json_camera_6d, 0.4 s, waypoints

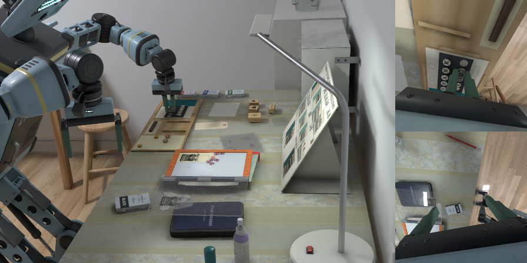R -249 43 1346, 5 92 38, -98 11 -14, 110. L -108 -91 2179, 9 84 54, -98 -1 17, 16. Base. Camera 808, -7 -92 -40
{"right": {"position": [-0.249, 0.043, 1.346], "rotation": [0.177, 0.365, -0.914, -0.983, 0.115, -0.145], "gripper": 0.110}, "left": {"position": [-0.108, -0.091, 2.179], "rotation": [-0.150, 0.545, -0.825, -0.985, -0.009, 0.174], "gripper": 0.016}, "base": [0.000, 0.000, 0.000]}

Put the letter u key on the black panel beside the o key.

{"right": {"position": [-0.249, 0.043, 1.346], "rotation": [0.177, 0.365, -0.914, -0.983, 0.115, -0.145], "gripper": 0.110}, "left": {"position": [-0.108, -0.087, 2.182], "rotation": [-0.150, 0.545, -0.825, -0.985, -0.008, 0.174], "gripper": 0.000}, "base": [0.000, 0.000, 0.000]}
